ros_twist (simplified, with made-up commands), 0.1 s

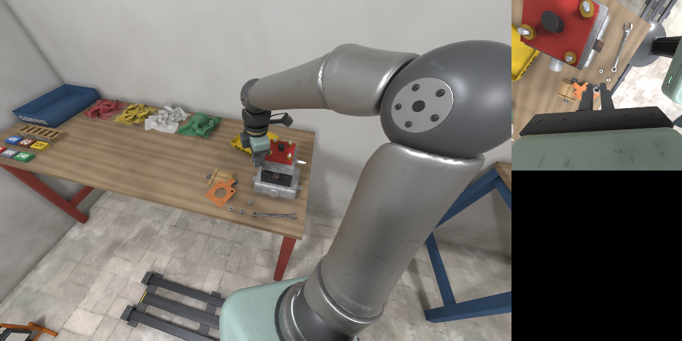R 454 58 218, 0 0 -100, -99 -11 0, 12. Head -10 48. Camera 10 137 680, 65 -11 -75, -17 -99 0

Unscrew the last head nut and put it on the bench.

twist: {linear: {x: -0.027, y: 0.174, z: -0.223}, angular: {x: -0.07, y: 0.01, z: -1.27}}
gripper: {position: 0.000}
head: {pan: 0.00, tilt: 0.00}
